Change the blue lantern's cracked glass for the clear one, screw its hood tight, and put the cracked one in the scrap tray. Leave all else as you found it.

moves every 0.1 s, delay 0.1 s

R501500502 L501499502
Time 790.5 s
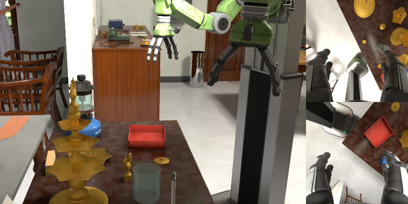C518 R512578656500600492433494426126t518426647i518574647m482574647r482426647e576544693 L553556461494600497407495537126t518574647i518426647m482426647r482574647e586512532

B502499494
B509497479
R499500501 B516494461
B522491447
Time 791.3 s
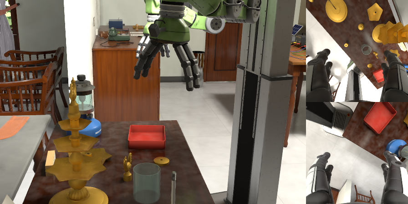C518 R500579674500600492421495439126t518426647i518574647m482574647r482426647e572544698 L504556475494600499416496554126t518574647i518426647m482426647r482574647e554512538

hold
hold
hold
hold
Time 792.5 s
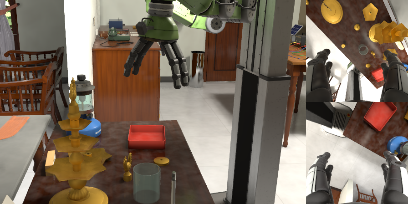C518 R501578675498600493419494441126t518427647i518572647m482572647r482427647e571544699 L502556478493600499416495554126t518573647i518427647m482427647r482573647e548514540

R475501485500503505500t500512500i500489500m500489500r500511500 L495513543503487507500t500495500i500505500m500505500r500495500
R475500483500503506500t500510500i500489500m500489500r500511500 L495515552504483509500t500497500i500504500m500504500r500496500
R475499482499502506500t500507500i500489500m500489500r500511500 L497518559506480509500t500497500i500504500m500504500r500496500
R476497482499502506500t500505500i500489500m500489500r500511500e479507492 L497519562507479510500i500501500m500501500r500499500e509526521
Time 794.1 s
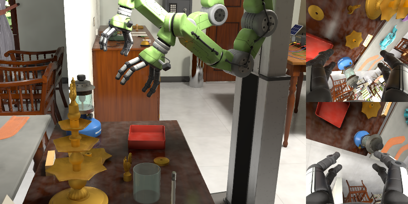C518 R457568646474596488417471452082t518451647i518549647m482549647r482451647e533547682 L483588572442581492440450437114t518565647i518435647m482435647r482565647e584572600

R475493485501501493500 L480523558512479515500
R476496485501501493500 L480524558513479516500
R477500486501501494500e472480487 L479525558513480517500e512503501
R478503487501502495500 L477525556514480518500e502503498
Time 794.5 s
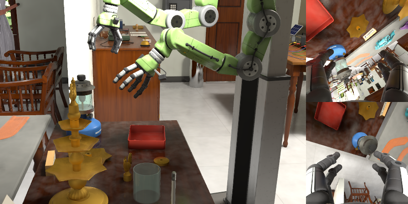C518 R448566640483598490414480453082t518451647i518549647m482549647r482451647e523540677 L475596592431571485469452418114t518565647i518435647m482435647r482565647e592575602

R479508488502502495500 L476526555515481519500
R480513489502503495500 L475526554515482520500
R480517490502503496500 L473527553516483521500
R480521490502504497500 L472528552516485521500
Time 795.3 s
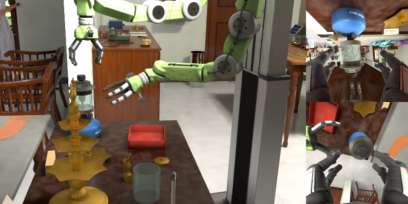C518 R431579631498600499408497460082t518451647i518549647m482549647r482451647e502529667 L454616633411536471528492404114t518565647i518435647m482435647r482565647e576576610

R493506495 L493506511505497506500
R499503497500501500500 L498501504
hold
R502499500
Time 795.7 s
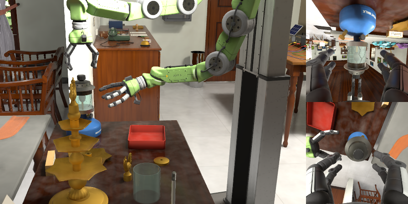C518 R428582629501600500407501463082t518451647i518549647m482549647r482451647e497525664 L451618638410531470532500405114t518565647i518435647m482435647r482565647e569574616

hold
hold
L500500500
hold
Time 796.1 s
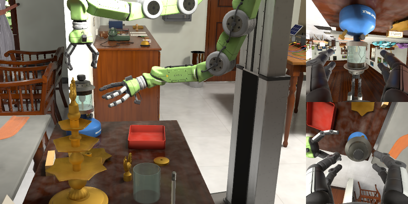C518 R428582629500600500407500463082t518451647i518549647m482549647r482451647e497525664 L451618637410531470531500405114t518565647i518435647m482435647r482565647e569574616

hold
R503498501
hold
hold
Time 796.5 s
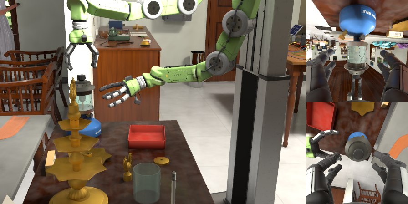C518 R428582630500600500407500463082t518451647i518549647m482549647r482451647e497525664 L451618637410531470531500405114t518565647i518435647m482435647r482565647e569574616

hold
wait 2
R502498500 L501498500
Re498504499 Le502509498
Re498508499 Le503516497
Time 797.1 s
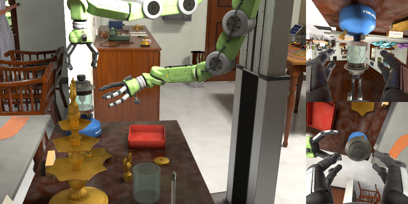C518 R428581630500600500407500463082t518451647i518549647m482549647r482451647e497525664 L451618637410531470531500405114t518565647i518435647m482435647r482565647e569574616

Re498510499 Le504520497
Re497507499 L500497500500500501500e503519498
Re497508499 Le503521498
Re497508499 Le502522498
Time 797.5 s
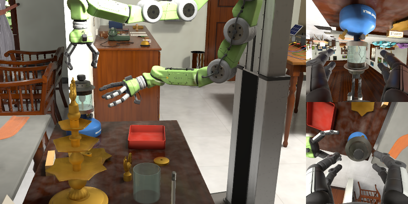C518 R428582630500600500407500463082t518451647i518549647m482549647r482451647e497530664 L451618637410531470531500405114t518565647i518435647m482435647r482565647e571584614

Re497507499 Le502521499
R501498500e497506499 L501499500e501520499
Re497505499 Le500518499
Re498504499 L501500500e500515500
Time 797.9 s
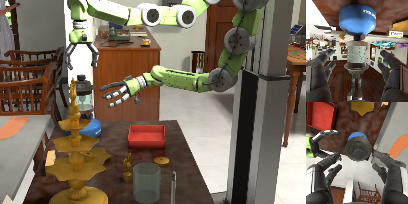C518 R428581630500600500407500463082t518451647i518549647m482549647r482451647e496533663 L451618637410531470531500405114t518565647i518435647m482435647r482565647e572590614

R502500500e498503499 Le499511500
hold
hold
hold
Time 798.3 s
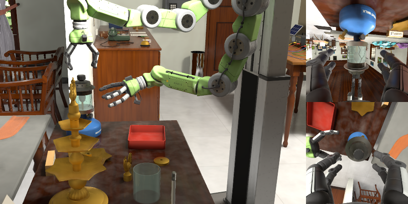C518 R428582629500600500407500463082t518451647i518549647m482549647r482451647e496534663 L451618637410531470531500405114t518565647i518435647m482435647r482565647e572595614

hold
hold
R500509500500506500500t500502500i500499500m500499500r500501500 L490503496501502499500t500496500i500504500m500504500r500496500
R498519500500511500500t500507500i500493500m500493500r500507500 L479507492501503497500t500493501i500510502m500510502r500490502
R498523500500512500500t500502500i500499500m500499500r500501500 L470510488501504496500t500498500i500502500m500502500r500498500
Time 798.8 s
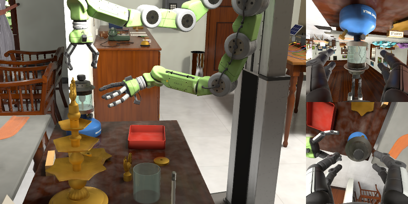C518 R428583629500600500406500465082t518451647i518549647m482549647r482451647e496535663 L450619637410531471531500405112t518564647i518436647m482435647r482564647e572595614

R499521499500510501500t500503500i500495500m500496500r500505500 L468511488501504496500t500497501i500507501m500507501r500493501
R500517499500506501500t500498500i500502500m500502500r500498500 L472509490501504497500t500489501i500518501m500518501r500482501
R502514500 L478506492501503498500t500501500i500501500m500501500r500499500
R502511501 L481503493t500504499i500493499m500493499r500507499
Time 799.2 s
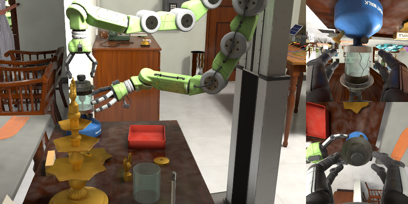C518 R426592629500600500402500479074t518455647i518545647m482545647r482455647e495540663 L437623633410536476526500403095t518557648i518446648m482446648r482554648e563592615

R502512501 L482502494
R502512500 L482502495
R502512500 L484501496i500498499
L490500497
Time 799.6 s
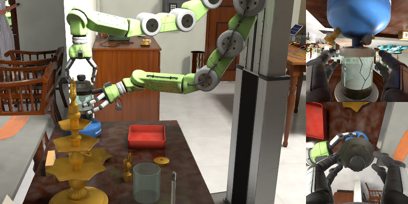C518 R427597629500600500402500479078t518453647i518547647m482547647r482453647e496543663 L429625630410537477525500403105t518561647i518440647m482440647r482560647e556590616

R502502500
hold
Rt500503500i500498500m500498500r500502500 Lt500496500i500503500m500502500r500498500
Rt500508500i500492500m500492500r500508500 Lt500490500i500508500m500507500r500493500
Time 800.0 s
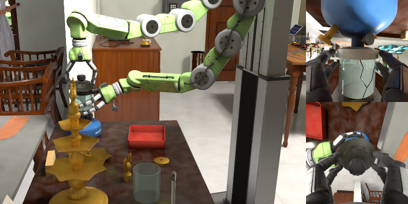C518 R426599629500600500402500479078t518453647i518547647m482547647r482453647e496544663 L426625629410537477524500403106t518561647i518439647m482439647r482561647e554589616

Rt500512500i500489500m500489500r500511500 Lt500488500i500512500m500511500r500489500
Rt500512500i500489500m500489500r500511500 Lt500491500i500512500m500511500r500489500
Rt500502500i500498500m500497500r500502500 Lt500506500i500505500m500510500r500490500
Rt500510498i500485497m500484497r500514497 L501499501t500499500i500509500
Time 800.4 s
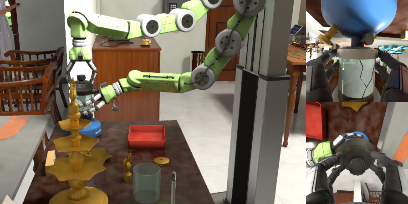C518 R427599629500600500402500479062t518462647i518539647m482540647r482461647e496544663 L426625629410537477524500403089t518553647i518448646m482449647r482551647e554589616

Rt500522494i500469491m500468491r500530491 Lt500485501i500526499m500521499r500479499
Rt500530491i500458485m500457485r500541486 Lt500471499i500542493m500536494r500464494
Ri500460486 Lt500470498i500545491m500538492r500461492
Rm500459486 Li500544491
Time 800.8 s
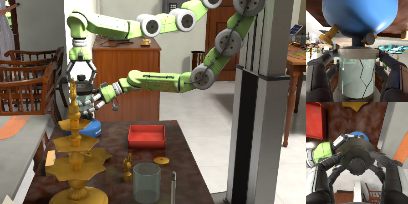C518 R427599629500600500402500478058t519463646i518537646m482538646r482464646e496544663 L426625630410537477525500403086t518553647i518451647m482457647r482544647e554588616

R501499500500501500500r500538487 Lt500473498i500541492m500533493r500465493
Lt500476499i500537494m500529495r500469495
Lt500478499i500534495m500526496r500472496
Lt500480499i500532496m500524497r500475496
Lt500481499i500531496m500523497r500476497
Li500530497m500522497r500477497
L502498499t500482500m500521497
Li500529497r500478497
hold
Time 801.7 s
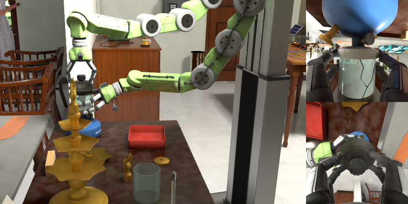C518 R427599629500600500402500479058t519463646i518537646m482538646r482464646e496544663 L426625630410537477524500403087t518553647i518451647m482456647r482544647e554589616

hold
R501499501500493500500
R501499501500485500500
R501499501500474501500
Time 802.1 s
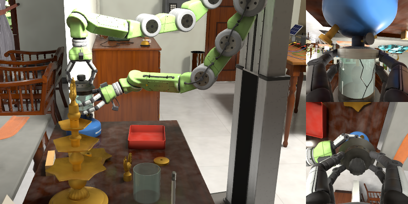C518 R426599629500600500404500472058t519463646i518537646m482537646r482464646e496544663 L426625630410537477524500403087t518553647i518450647m482456647r482544647e554589616

R501499501500465501500
R501499501500453500500
R501499501500444500500
R501499501500439500500
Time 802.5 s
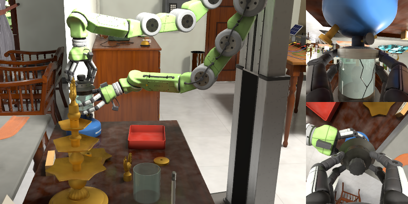C518 R426599629500600500440500420058t519463646i518537646m482538646r482464646e496542664 L426625630410537477524500403087t518553647i518450647m482456647r482544647e554589616

R501498501500438501500e499486499 Le499500500
R501499500500439501500
R501499500500439500500e499493499
R501499500500439500500
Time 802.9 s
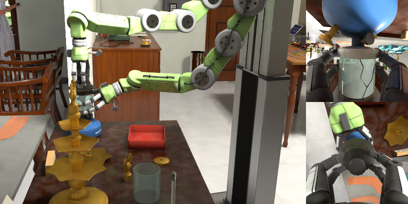C518 R426599629500600500521500402058t519464646i518537646m482538646r482464646e496538664 L426625630410537477524500403087t518553647i518450647m482456647r482544647e554589616

R501499500500439500500e499499499
R501499500500439500500e499500499
R501499500500439500500
R501499500500438500500e498499499 Le499499500
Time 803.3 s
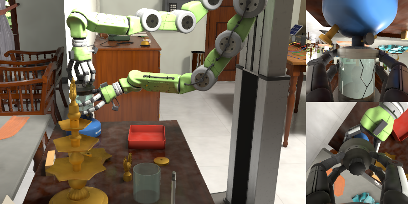C518 R426599629500600500588500452058t519464646i518537646m482538646r482464646e496538663 L426625630410537477524500403087t518553647i518450647m482456647r482544647e554590616

R501499500500439500500
R501499500500439500500e498500500 Le499498500
R501499500500439500500
R501499500500439500500e500499500
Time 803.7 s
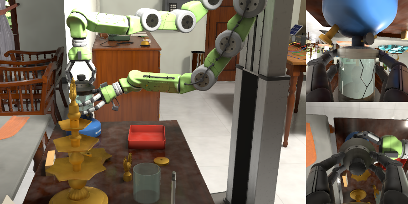C518 R426599629500600500593500536058t519464646i518537646m482538646r482464646e496538663 L426625630410537477524500403087t518553647i518450647m482456647r482544647e554590616

R502499500500439500500e500500500
R502499500500439500500e499500500
R501499500500439500500e499498499
R502499500500439500500e499499499
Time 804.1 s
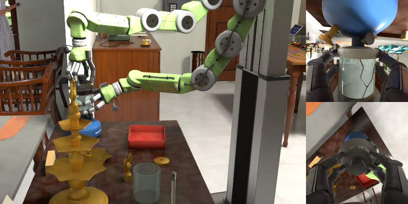C518 R426599629500600500544500590058t519464646i518537646m482538646r482464646e496538663 L426625630410537477524500403087t518553647i518450647m482456647r482544647e554590616

R502499500500439500500e499499499
R502499500500440500500e499499499
R502499501500444500500i501460486m501459486r501538487e499499499
R501499500500463500500i501460487m501459486r501538487
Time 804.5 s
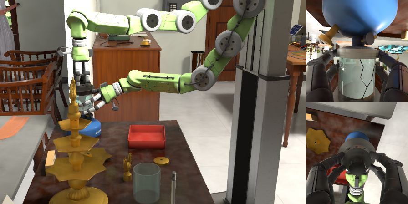C518 R426599629500600500461500592058t519464646i518537646m482538646r482464646e496538663 L426625630410537477524500403087t518553647i518450647m482456647r482544647e554590616

Ri501460487m501460486r501538487
Ri501460487m501460486r501538487
Ri501460487m501460486r501538487
Rt499522495i501469492m501469492r501530492
Rt500507499i500489499m500489499r500511499
Rt500499500i500501500m500501500r500499500
R502499500t500499500i500501500m500501500r500499500
R502499500t500499500i500502500m500502500r500499500
Rt500499500i500502500m500502500r500499500
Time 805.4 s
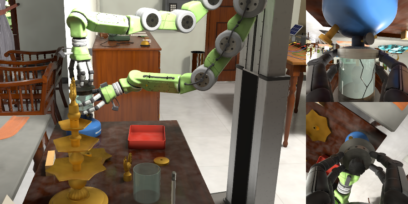C518 R426599629500600500441500581062t519461646i518539646m482540647r482461646e496537663 L426625630410537477524500403087t518553647i518450647m482456647r482544647e554590616

Rt500496500i500505500m500505500r500495500
Rt500495500r500495500
Rt499497500i500503500m500502500
Rr500499500
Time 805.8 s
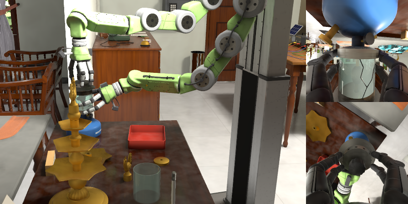C518 R426599629500600500441500581071t519456646i518544646m482544647r482456647e496537663 L426625630410537477524500403087t518553647i518450647m482456647r482544647e554590616

R502499500500504501500
R502497500500523501500
R502496501500545500500
R502496501500558500500
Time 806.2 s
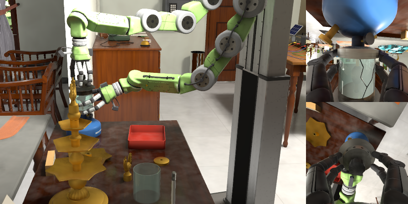C518 R426598629499600500460500591071t518457646i518544646m482544647r482456647e496538664 L426625630410537477524500403087t518553647i518450647m482456647r482544647e554590616

R502496500500560500500
R502497500500560500500
R502498500500560500500
R502498500500560500500
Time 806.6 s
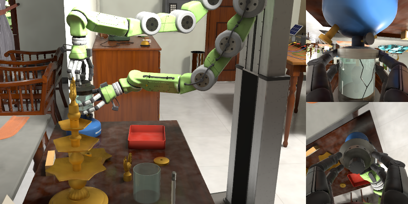C518 R426597629500600500542500591071t518457646i518544646m482544647r482456647e496542663 L426625630410537477524500403087t518553647i518450647m482456647r482544647e554590616

R502498500500560500500
R503499499500560500500
R503499500501560500500
R502499500501560500500
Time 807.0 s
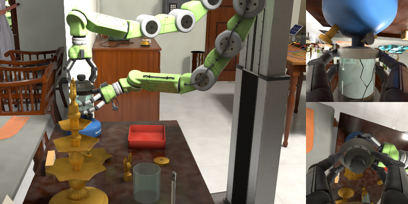C518 R426597629500600500596500528071t518457646i518544646m482544647r482456647e496545663 L426625630410537477524500403087t518553647i518450647m482456647r482544647e554590616

R502499500500560500500
R502499500500560500500
R502499500500560500500
R502498500500560501500
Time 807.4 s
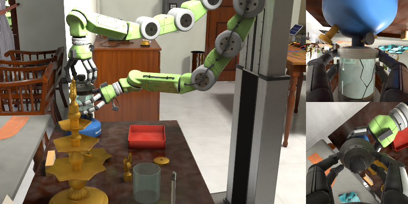C518 R426597629500600500578500437071t518457646i518544646m482544647r482456647e495547663 L426625630410537477524500403087t518553647i518450647m482456647r482544647e554590616

R503498500500560501500
R503499500500560500500
R502499500500560500500
R502499500500561500500
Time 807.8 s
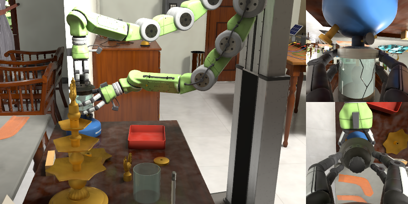C518 R426597629500600500514500401071t518457646i518544646m482544647r482456647e495548663 L426625630410537477524500403087t518553647i518450647m482456647r482544647e554590616

R502499500500560500500
R502500500500560500500
R502501500500560500500
R502502500500560501500
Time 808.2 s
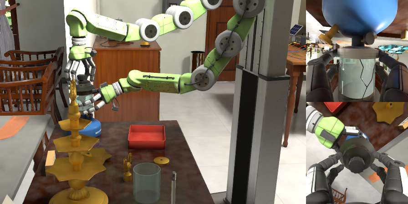C518 R426598629500600500435500424071t518457646i518544646m482544647r482456647e495549663 L426625630410537477524500403087t518553647i518450647m482456647r482544647e554590616

R503502500500556501500t500503500i500497500m500497500r500503500
R503501500500537500500t500509500i500491500m500492500r500508500
R502500500500515500500t500512500i500488500m500488500r500512500
Rt500502500i500497500m500497500r500503500
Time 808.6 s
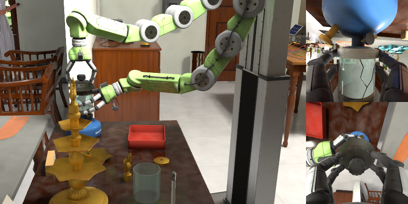C518 R426599629500600500402500479062t518461647i518539647m482539647r482461647e495550663 L426625630410537477524500403087t518553647i518450647m482456647r482544647e554590616

Rt500513498i500483497m500483497r500518497
Rt500524494i500468491m500467491r500533491
R502499500500496501500t500531491i500460486m500459486r500542486
R502499500500476501500i500461487m500461487
R502499500500455500500t500529492r500540486
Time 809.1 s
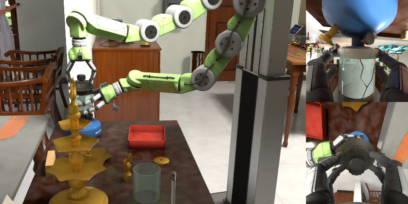C518 R426599629500600500403500477059t518462646i518536646m482537646r482463646e495550663 L426625630410537477524500403087t518553647i518450647m482456647r482544647e554590616

R502499500500442500500
R502499500500439500500
R502499500500439500500
R502499501500439500500
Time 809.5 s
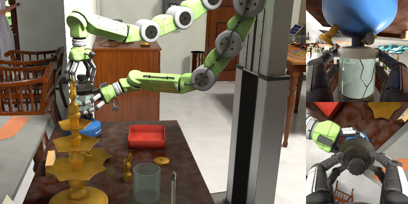C518 R426599629500600500442500419058t519463646i518537646m482537646r482463646e495550663 L426625630410537477524500403087t518553647i518450647m482456647r482544647e554590616

R502499501500440500500
R502499501500440500500
R502499500500440500500
R501499500500440500500
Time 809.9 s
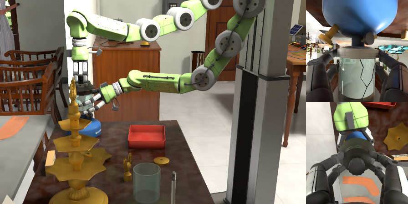C518 R426599629500600500523500403058t519463646i518537646m482537646r482463646e495549663 L426625630410537477524500403087t518553647i518450647m482456647r482544647e554590616

R502499501500439500500
R501499501500439500500
R501499501500440500500
R502499501500440500500
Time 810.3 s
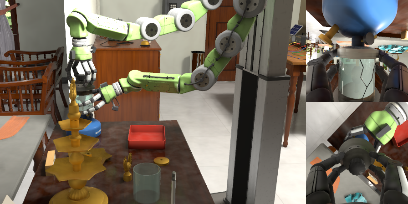C518 R426599629500600500593500464058t519463646i518537646m482537646r482464646e495546663 L426625630410537477524500403087t518553647i518450647m482456647r482544647e554590616

R502499501500440501500
R501499501500440501500
R501499501500440500500
R501499501500440500500
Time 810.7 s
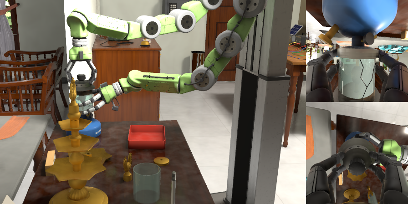C518 R426599629500600500593500537058t519463646i518537646m482537646r482464646e496545663 L426625630410537477524500403087t518553647i518450647m482456647r482544647e554590616

R501499501500440500500
R501499501500440501500e500494500
R501499501500440501500
R501499501500440500500
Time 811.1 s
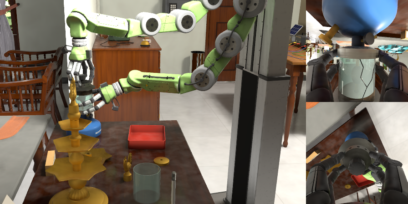C518 R426599629500600500533500594058t519463646i518537646m482537646r482463646e496542663 L426625629410537477525500403087t518553647i518450647m482456647r482544647e554589616

R501499501500439500500
R501499501500443500500
R501499501500464500500
R501499501500486500500
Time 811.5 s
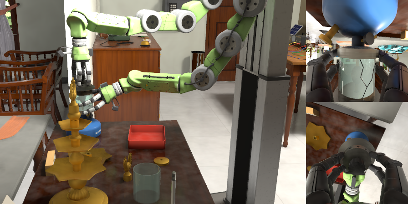C518 R426599629500600500445500584058t519463646i518537646m482537646r482463646e496538663 L426625629410537477525500403087t518553647i518450647m482456647r482544647e554589616

Ri501461486m501461486r501539487
hold
Rt499521495i501470492m501469492r501530492
Rt500507499i500489499m500489499r500511499
Rt500499500i500501500m500501500r500499500
Rt500499500i500501500m500501500
Rt500499500i500502500m500502500r500499500
Rt500499500i500502500m500502500r500499500
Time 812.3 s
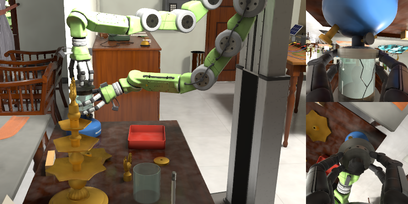C518 R426598629500600500441500581064t519459646i518539646m482539647r482460646e496538663 L426625629410537477524500403087t518553647i518451647m482456647r482544647e554589616

Rt500497500i500505500m500505500r500496500
Rt500496500
Rr500496500
Rt500499500r500499500
R503498500500503501500
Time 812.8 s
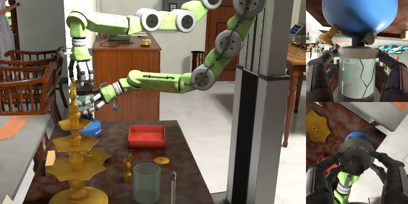C518 R426599629500600500441500581072t519456646i518543646m482543647r482456646e496538663 L426625629410537477524500403087t518553647i518451647m482456647r482544647e554589616

R502497500500523501500
R502496500500546500500
R502495500500558500500
R502495500500560500500
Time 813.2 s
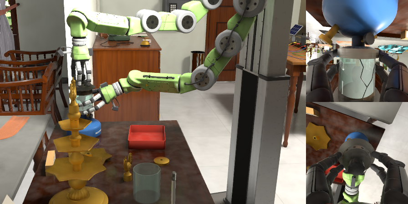C518 R426598629500600500480500598072t519456646i518543646m482544647r482456646e496540663 L426625629410537477524500403087t518553647i518451647m482456647r482544647e554589616

R502497500500560500500
R502498500500560500500
R502499501500560500500
R502499500500560500500
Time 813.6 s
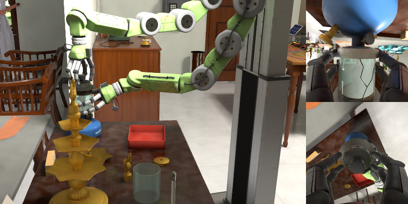C518 R426597629500600500560500580072t519456646i518543646m482544647r482456646e496543663 L426625629410537477524500403087t518553647i518451647m482456647r482544647e554589616

R502499501500560500500
R502498500500560500500
R502499500501560501500
R502499500501560500500
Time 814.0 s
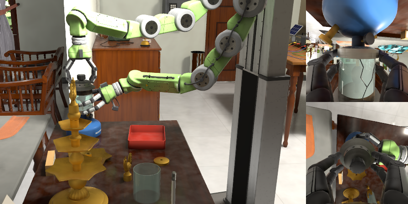C518 R426597629500600500600500507072t519456646i518543646m482544647r482456646e495546663 L426625629410537477524500403087t518553647i518451647m482456647r482544647e554589616

R503499501500560500500
R502498501500561500500
R503499500500560500500
R502498500500560501500
